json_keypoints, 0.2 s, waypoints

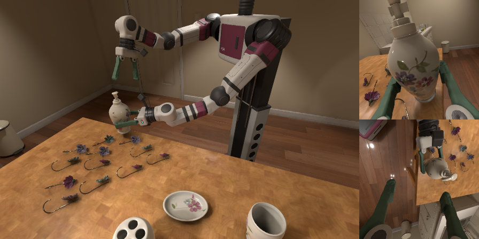R 619 -36 236, 25 18 -95, 80 51 31, 100. L 680 58 88, 90 -41 -17, -42 -91 0, 81. Camera 662 745 500, -29 -78 -56, -93 37 -4
{"right": {"points": [589.4, -57.2, 350.5, 571.3, -66.5, 217.9, 667.4, -4.8, 254.7]}, "left": {"points": [572.3, 107.2, 107.6, 658.6, 11.7, 87.8, 700.9, 103.8, 87.6]}}

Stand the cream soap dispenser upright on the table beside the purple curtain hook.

{"right": {"points": [587.9, -61.8, 336.4, 571.8, -63.1, 203.2, 672.1, -11.9, 244.7]}, "left": {"points": [571.2, 106.3, 102.6, 660.2, 15.9, 81.8, 697.8, 99.8, 81.4]}}
